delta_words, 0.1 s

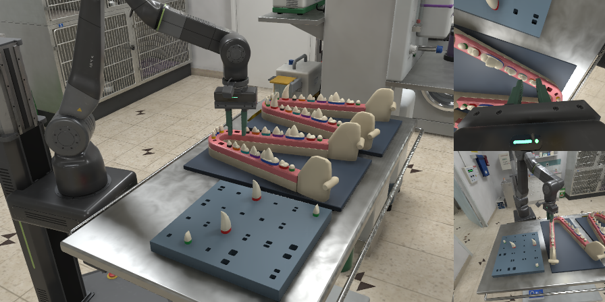R 6 499 1108, -1 100 1, -99 -1 15, 27. Base. Camera 1494, -2 45 89, 100 5 0

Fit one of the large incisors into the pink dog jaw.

R right 36 down 3 near 53 cw 5 B500500500
